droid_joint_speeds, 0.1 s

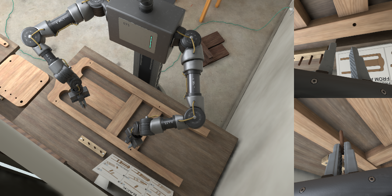R joints 78 39 -112 112 -44 -24 99, 473 -185 113, 21 27 -94, -80 60 0, 7. L joints 75 32 -100 95 -54 -22 110, 569 176 125, 29 -20 -94, 58 81 0, 26. Torso joints 869. Base. Camera 881 326 1551, -40 -12 -91, -43 90 7

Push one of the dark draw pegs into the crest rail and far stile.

[-0.10, 0.47, -0.12, 0.59, 0.07, -0.24, -0.43, 1.00, 0.00, 0.00, 0.00, 0.00, 0.00, 0.00, 0.00, 0.76, -0.002, 0.000, 0.000, 0.00]
